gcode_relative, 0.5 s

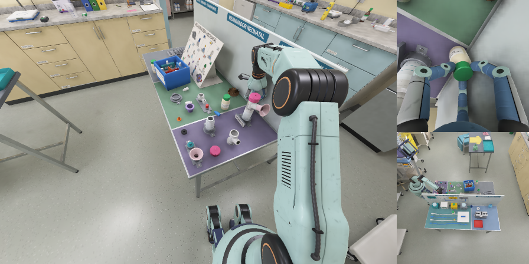R 635 -144 87, 8 -23 -97, 35 -91 24, 34, tips 0 -25 146, 22 12 146, -22 12 146. Base. Head -3 55. Camera 51 206 593, 57 -3 -82, -5 -100 0

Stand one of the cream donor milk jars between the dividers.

G91 G1 X0.1 Y3.1 Z42.9 A0.0 B0.0 C0.0 S18.9
